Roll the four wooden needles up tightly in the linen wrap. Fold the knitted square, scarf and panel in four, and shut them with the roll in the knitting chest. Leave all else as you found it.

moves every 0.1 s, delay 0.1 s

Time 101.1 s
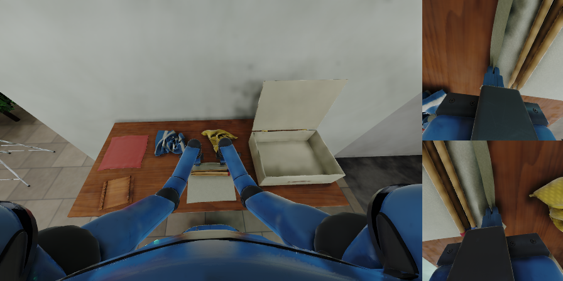C554 R520718360500600501495499600002e542644284 L477718358500600501504501400003e457643282

hold
hold
R500502498 L500503497
R500500498498500499500 L500500497498500500500
R500496497 L500497496
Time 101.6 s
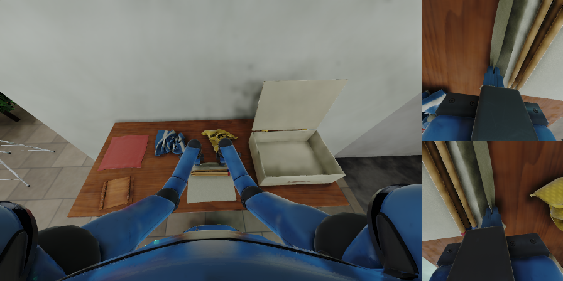C554 R520718359500600500495500600002e542644284 L477718357500600501504501400003e457643281

R500492496 L500492496
R500488495 L500488495
R500486494 L501486494
R500487493 L501487493
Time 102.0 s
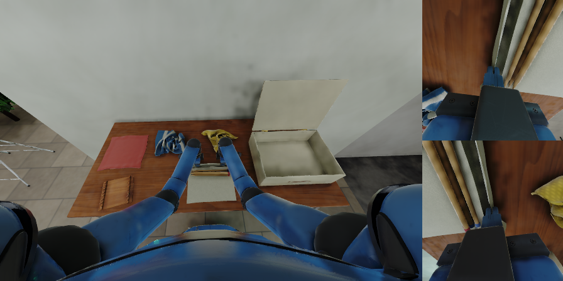C554 R520714357500600499496501600002e543645281 L477714355500600499505499400003e457645278

R501488492 L500488493
R501489491502500500500 L500489491502500501500
R500491490504500500500 L501491489504500501500
R500493488505500500500 L501492487504500500500
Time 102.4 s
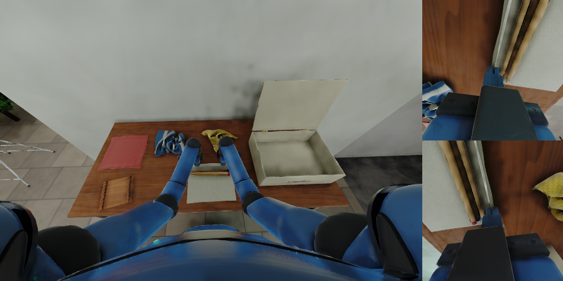C554 R520709353500600501496499600002e544648275 L478709351499600502504502400003e456647272

R501493487505500500500 L500494487504500500500
R501495486505500500500 L500496487505500500500
R501498487506500500500 L501498487506500500500
R500500488507500501500 L501500488507500500500
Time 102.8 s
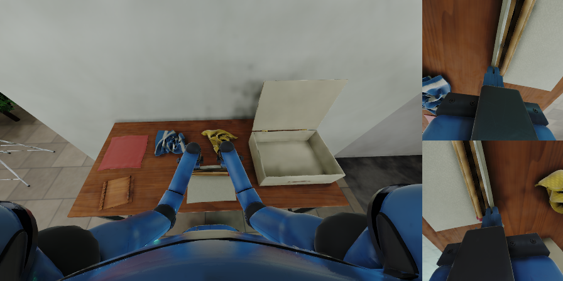C554 R520706348500600509496491599002e547651266 L478707346499600509505509401003e454651263

R500501490506500501500 L500501490507500501500
R500501494504500500500 L500500494
L500500498501500500500
hold
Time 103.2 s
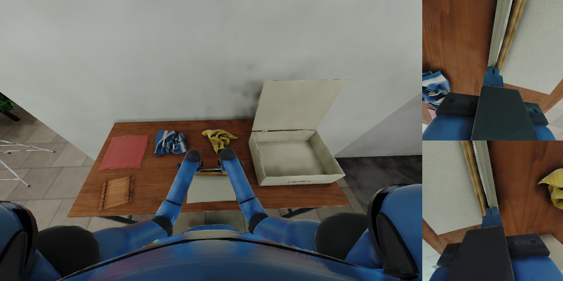C554 R520706345500599517496483598002e548653260 L478706343499599517504517402003e453652258

R500500501
hold
hold
hold
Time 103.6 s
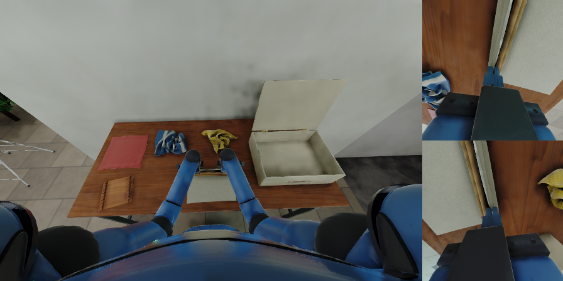C554 R520706344500599517496483598002e548653260 L478707342499599517504517401003e453652257

hold
hold
hold
R500499498502500500500 L501498498502500500500
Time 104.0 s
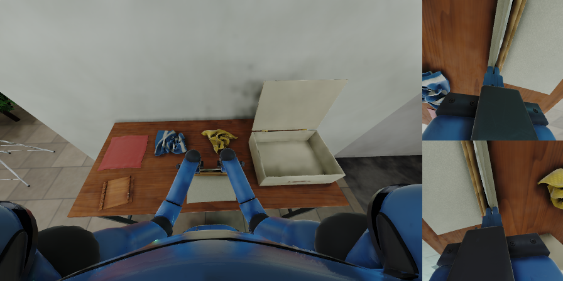C554 R520706345500599517496483598002e548653260 L478707343499599517504517401003e453652257

R501497495504500500500 L501496495504500500500
R501497493506500500500 L501497493506500500500
R500499492507500500500 L500498493507500500500
R500500493508500501500 L500500493508500501500
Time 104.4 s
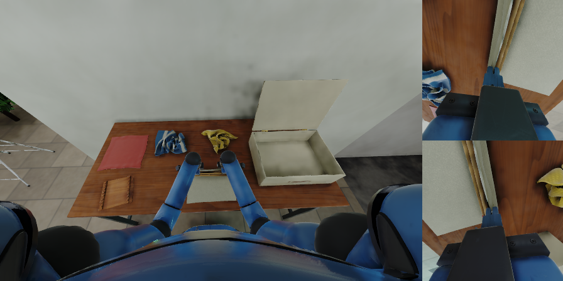C554 R521706342500597523496477597002e550654253 L478706341499597523504523403003e451653251

R501500493508500501500 L500501493509500501500
R500502493509500500500 L500502493509500500500
R500503493509500500500 L500502493509500500500
R500503493509500501500 L501503493509500500500
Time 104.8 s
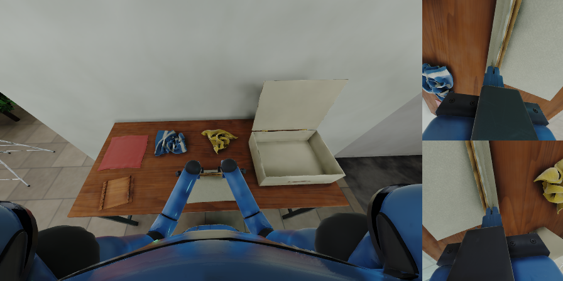C554 R521706339499593536496464593002e554654244 L478706338498593536504536407003e448654242

R501503493510500500500 L500504493509500500500
R501504494510500500500 L500504494509500501500
R500504494509500501500 L500504494509500501500
R500504495508500501500 L501504495509500500500
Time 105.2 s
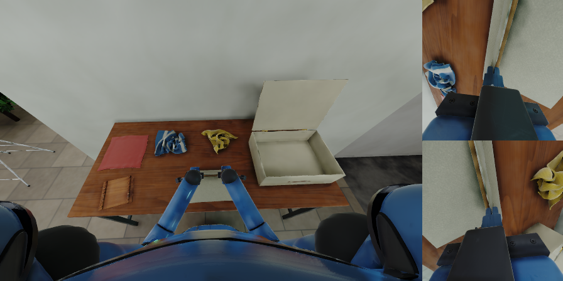C554 R521708337498587548496451587002e558654236 L479708335497588548504548412003e444654234

R500504496507500500500 L500504496507500500500
R500503498 L500503498504501500500
hold
hold
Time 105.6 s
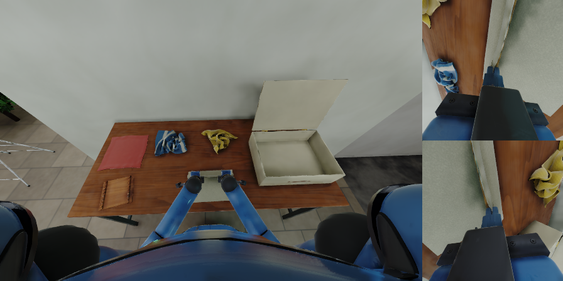C554 R521709335498583555496445583002e560654233 L479709334498583555503555417003e442654231

hold
hold
hold
hold
hold
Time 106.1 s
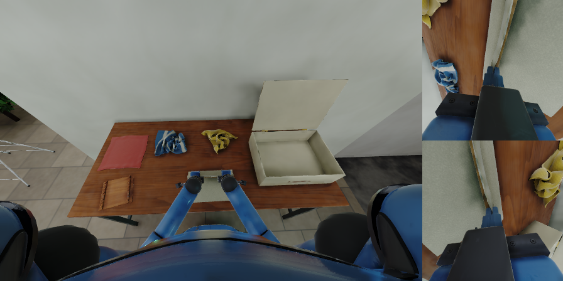C554 R521709335498583555496445583002e560654233 L479709334498583555503555417003e442654231

R500500498502500500500 L500500498502500500500
R500501496504500500500 L500500496504500500500
R500501495505500500500 L500501495505500500500
R500502495505500501500 L500502494505500500500
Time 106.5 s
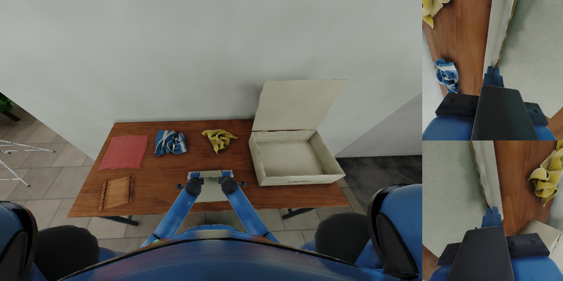C554 R521710334498581559496441581002e562653230 L479710332498581559503559420003e440654228

R500502495505499501500 L501503495504500500500
R500503495505500500500 L500503496504500500500
R500504496505500500500 L500504496505500500500
R500504496504500500500 L501504495505500500500
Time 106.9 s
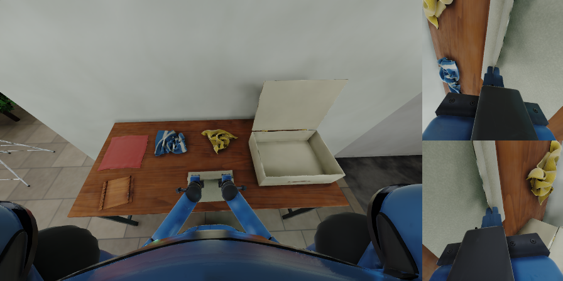C554 R521711332497576565497435576002e564652227 L479711330497576565503565424003e438653226

R501505496504500500500 L500504496505500501500
R501505497505500500500 L500505497504500501500
R500505498504500500500 L500506498503500500500
R500505499503500500500 L500505499503500500500
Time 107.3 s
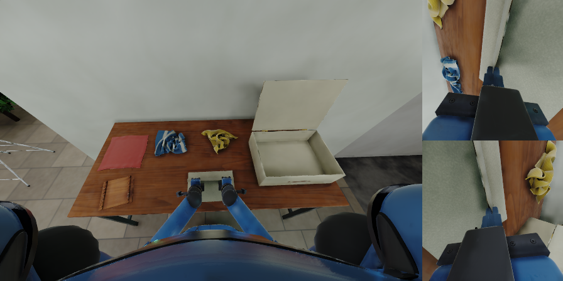C554 R521713331497572569497431572002e566652226 L479713329497572569503569428003e436653225

R500505499 L500505499
R500505499 L500505500
hold
hold
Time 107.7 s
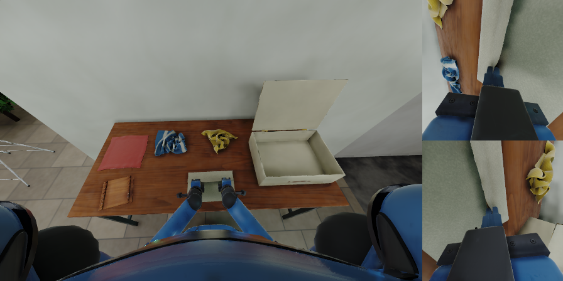C554 R521715331497571571497429571002e567652226 L479715329497571570503570429003e436653225

hold
hold
hold
hold
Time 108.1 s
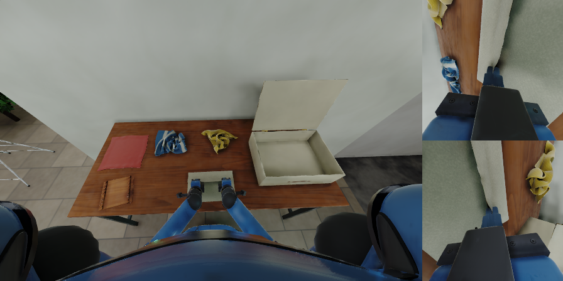C554 R521715331497571571497429571002e567652226 L479715329497571570503570429003e436653225

hold
hold
hold
hold
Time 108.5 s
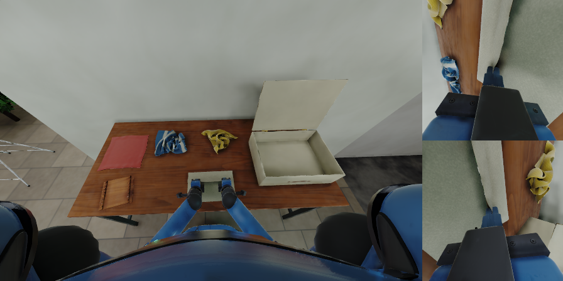C554 R521715331497571571497429571002e567652226 L479715329497571570503570429003e436653225

hold
hold
hold
hold
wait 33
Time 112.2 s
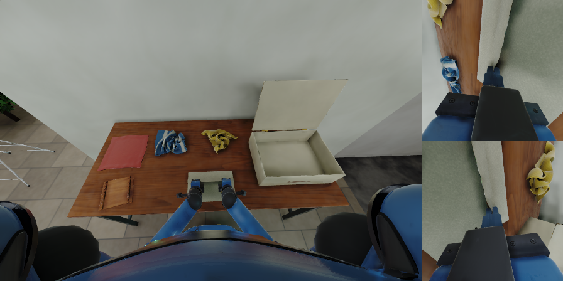C554 R521715331497571571497429571002e567652226 L479715329497571570503570429003e436653225

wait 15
R500500499500500500500 L500498499501500500500
R500498498501500500500 L500495497502500500500
R500497496503500501500 L500496495503500500500
R500497494504500501500 L500498494504500500500
